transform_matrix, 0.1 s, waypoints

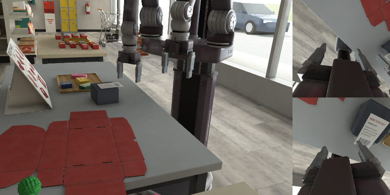R 326 -129 134, 0 0 -100, 0 -100 0, 94. L 387 146 222, 0 0 -100, 0 -100 0, 94. Base. Camera 1269 587 472, -79 -51 -34, -56 83 4
right matrix: 1.000 0.001 -0.002 0.326 0.001 -1.000 0.002 -0.129 -0.002 -0.002 -1.000 0.134; gripper: 0.094
left matrix: 1.000 0.000 -0.001 0.387 0.000 -1.000 0.001 0.146 -0.001 -0.001 -1.000 0.222; gripper: 0.094
base: 0.000 0.000 0.000

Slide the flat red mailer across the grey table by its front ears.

right matrix: 1.000 0.000 -0.001 0.325 0.000 -1.000 0.000 -0.130 -0.001 0.000 -1.000 0.134
left matrix: 1.000 0.000 0.000 0.387 0.000 -1.000 -0.001 0.146 0.000 0.001 -1.000 0.222
base: -0.002 0.043 -0.062
